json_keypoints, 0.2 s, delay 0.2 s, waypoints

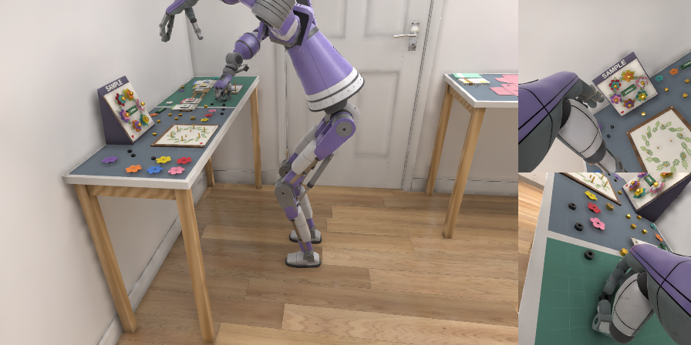R 418 -166 795, 2 4 -100, 50 86 5, 3, tips 18 33 105, 18 59 107, 7 44 71, -10 40 63. L 398 325 1180, 0 0 -100, -100 0 0, 96, tips 15 12 123, 21 -106 124, 4 -106 125, -13 -107 122. Base. Camera -70 1551 1346, 17 -86 -48, -99 -16 -5
{"right": {"points": [414.7, -170.8, 915.0, 411.7, -175.8, 794.6, 423.4, -155.7, 795.7], "thumb": [17.7, 33.1, 105.3], "index": [18.4, 59.1, 107.5], "middle": [6.5, 43.7, 71.1], "ring": [-9.7, 40.1, 63.3]}, "left": {"points": [398.6, 325.3, 1299.9, 340.5, 325.4, 1180.0, 456.5, 325.3, 1179.9], "thumb": [15.0, 12.0, 123.1], "index": [21.1, -105.7, 124.2], "middle": [4.0, -106.2, 125.3], "ring": [-12.5, -106.9, 121.5]}, "base": [0.0, 0.0, 0.000]}

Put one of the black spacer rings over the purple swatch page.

{"right": {"points": [414.6, -173.1, 956.6, 412.4, -176.7, 836.3, 422.5, -159.3, 837.2], "thumb": [17.7, 36.0, 105.3], "index": [18.6, 54.6, 106.1], "middle": [6.5, 43.7, 66.7], "ring": [-9.7, 40.1, 58.9]}, "left": {"points": [398.0, 324.8, 1298.9, 340.0, 324.8, 1179.0, 456.0, 324.8, 1178.9]}, "base": [-0.5, 0.3, 0.000]}
